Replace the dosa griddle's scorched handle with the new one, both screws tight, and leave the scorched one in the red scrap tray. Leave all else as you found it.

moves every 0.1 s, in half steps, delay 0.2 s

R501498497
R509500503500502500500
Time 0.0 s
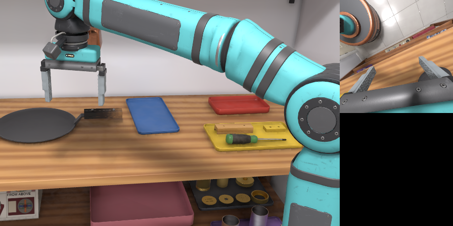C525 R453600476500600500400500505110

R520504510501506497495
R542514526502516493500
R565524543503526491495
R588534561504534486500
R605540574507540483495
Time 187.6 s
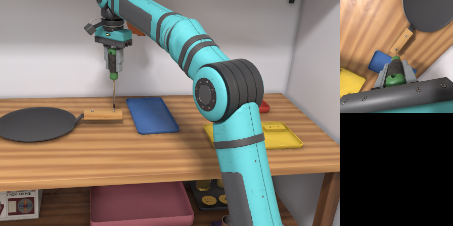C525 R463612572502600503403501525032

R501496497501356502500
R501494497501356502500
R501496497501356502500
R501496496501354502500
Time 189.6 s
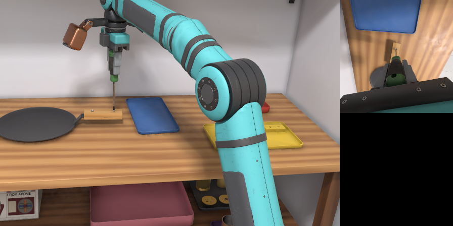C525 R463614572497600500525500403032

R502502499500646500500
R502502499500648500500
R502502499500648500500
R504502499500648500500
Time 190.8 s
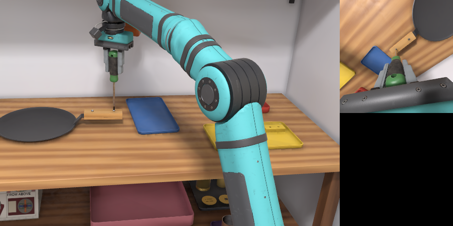C525 R463614572501600503413500550032

R501502497499648498500
R501502497498648501500
R503502497498648501500
R503502497498646501500
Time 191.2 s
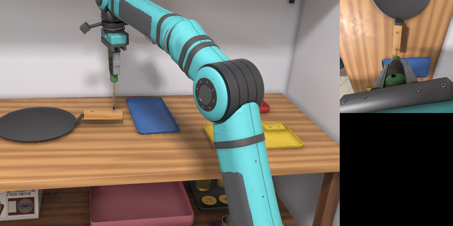C525 R463614572503600501477500597032

R501502497498646501500
R501502497498626501500
R501502497498584501500
R501502497500544500500
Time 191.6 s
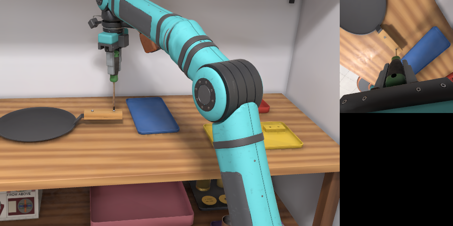C525 R463614572502600498559500581032

hold
hold
hold
hold
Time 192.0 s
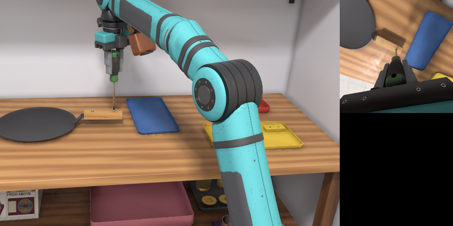C525 R463614572502600498568500574032

R503490497
R502480499498494501500
R504480499500456500500
R502486499500412500500
R502494499500378500500
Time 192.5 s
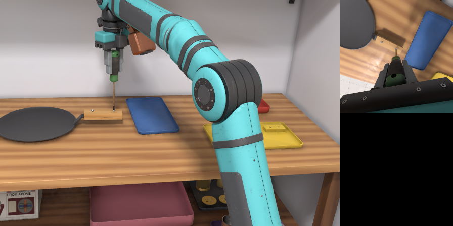C525 R463613572502600498566500575032

R502496499500362500500
R502498499502356499500
R502496499503356501500
R502496499503356501500
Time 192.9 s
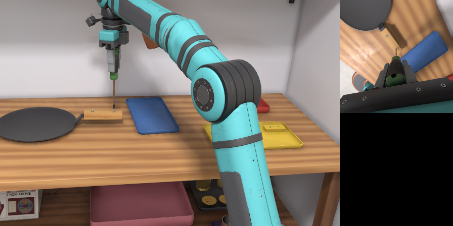C525 R463612572503600499507501600032

R502496499501356502500
R501496497500354500500
R501496497502354499500
R499496498503354501500
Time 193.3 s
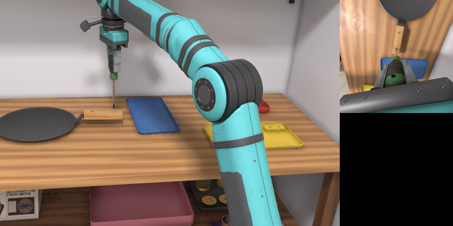C525 R463613572502600501432501574032

R499496498501354502500
R501496497501356502500
R501496497501356502500
R501496496501356502500
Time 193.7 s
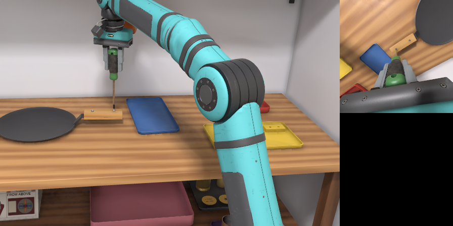C525 R463613572501600503400501500032

R501496496501354502500
R501496496500354500500
R501496497500354500500
R501496497500354500500
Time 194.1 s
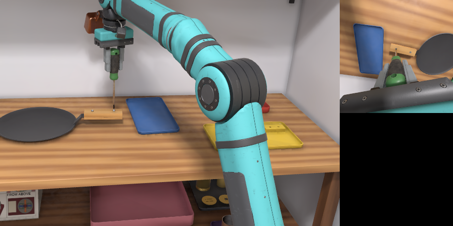C525 R462613572498600502431500428032

R503496497500354500500
R503496495500356500500
R503496495500356500500
R503500495500356500500
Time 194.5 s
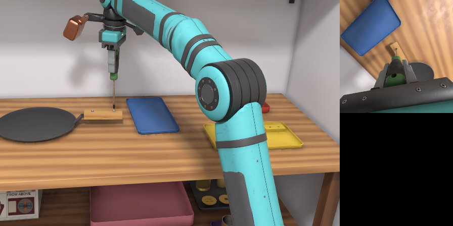C525 R462613572497600500516501401032

R503504497498358501500
R503508497498390501500
R503512497500438500500
R501510497500508500500
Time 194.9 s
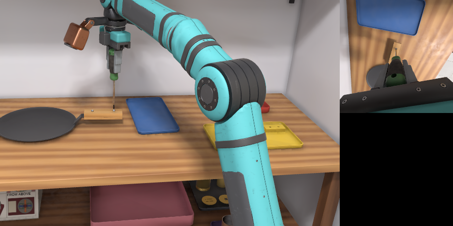C525 R463613572497600498575501434032

R501504497500572500500
R500506500498616501500
R500502500498636501500
R500504500500644500500
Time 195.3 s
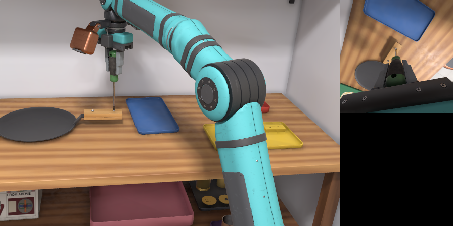C525 R463614572497600498572501430032

R500504500500646500500
R502504499500646500500
R502504499500646500500
R502504499500648500500
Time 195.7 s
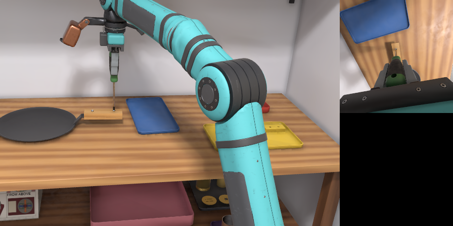C525 R462614572497600500501500400032

R502504499500648500500
R502504499500648500500
R503504497500646500500
R503504497500646500500
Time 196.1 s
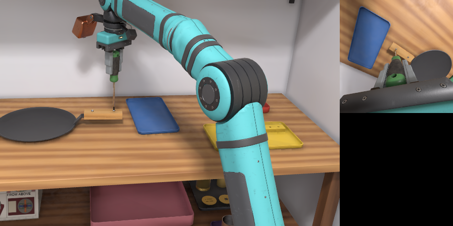C525 R463614572498600502428500431032

R503504497500648500500
R503504497500648500500
R504504499498648501500
R503504497498646501500
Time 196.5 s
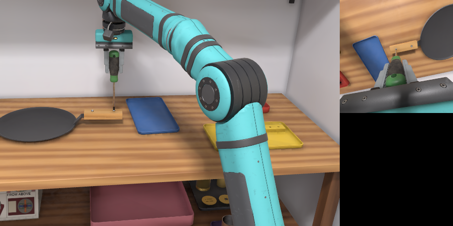C525 R463614572500600504400500505032

R503504497498648501500
R501504497498648501500
R501504497498648501500
R501504497498646501500
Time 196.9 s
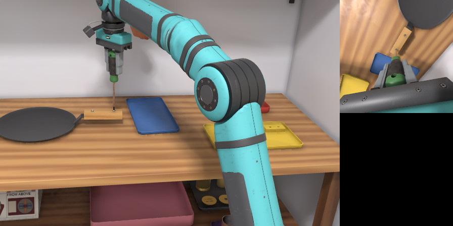C525 R463614572502600502435500576032

R501504497498646501500
R501504497498648501500
R501504497498648501500
R501496497498620501500
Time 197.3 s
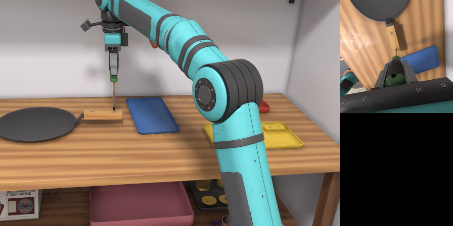C525 R463614572503600500511500599032

R501484497500574500500
R501480497500506500500
R503482497501440502500
R504490499501392502500
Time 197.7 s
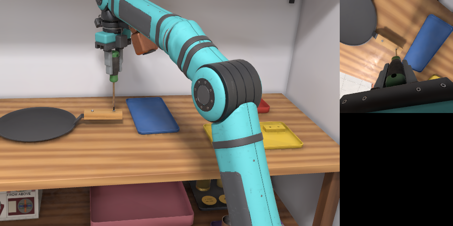C525 R463614572503600498565500576032

R504496499500368500500
R502498499502360499500
R502498499502358499500
R502496499503356501500
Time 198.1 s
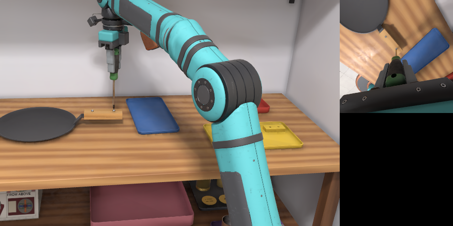C525 R463613572503600499514501599032

R502496499501354502500
R500496500501354502500
R499496498502354499500
R499496498503356501500
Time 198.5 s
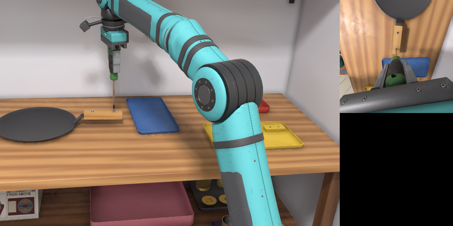C525 R463613572502600501438501579032

R501496497503356501500
R501496497501356502500
R501496497500354500500
R501496497500354500500
